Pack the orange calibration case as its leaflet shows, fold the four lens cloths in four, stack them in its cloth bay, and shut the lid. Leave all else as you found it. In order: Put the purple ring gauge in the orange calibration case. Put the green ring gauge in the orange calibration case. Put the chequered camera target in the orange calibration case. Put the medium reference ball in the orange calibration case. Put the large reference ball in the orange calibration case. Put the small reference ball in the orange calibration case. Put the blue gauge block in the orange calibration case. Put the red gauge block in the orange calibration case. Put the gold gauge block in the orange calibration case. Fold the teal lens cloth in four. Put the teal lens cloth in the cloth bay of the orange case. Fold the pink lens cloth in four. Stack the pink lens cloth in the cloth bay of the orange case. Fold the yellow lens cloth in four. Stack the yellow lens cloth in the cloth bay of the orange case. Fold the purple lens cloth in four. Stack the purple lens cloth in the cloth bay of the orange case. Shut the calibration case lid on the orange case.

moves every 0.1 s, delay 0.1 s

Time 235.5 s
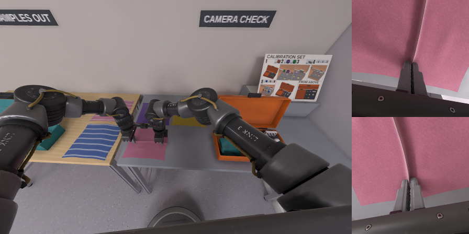C546 R477665350500600500505500600002e525567325 L432665353500600500494500400002e399559317 E495546

hold
hold
hold
R500494500500501501500 L500494501501499500500
R499487500 L501487501
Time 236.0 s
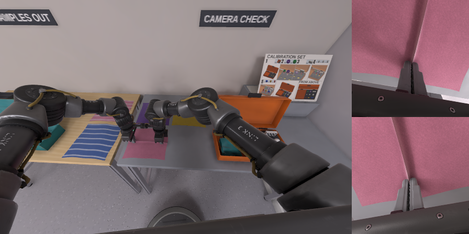C546 R477665350500600500505500600002e525567325 L432665353500600500494500400002e399559317 E495546

R499480500 L501480501
R500476499 L502476499
R500472499 L501472499
R500470499 L501470500
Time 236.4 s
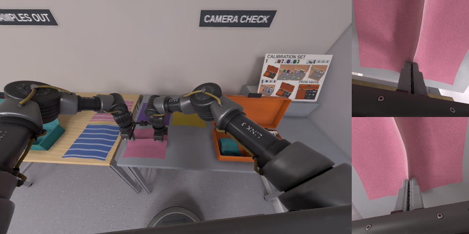C546 R477659350499600500506500600002e527562327 L432659353500600501495501400002e397554316 E495546

R501468499 L500468500
R501467496499501500500 L501467499499502500500
R503468491499504500500 L503467497500504500500e499475497
R505468487500506500500e512476504 L506468495500506500500e501474497
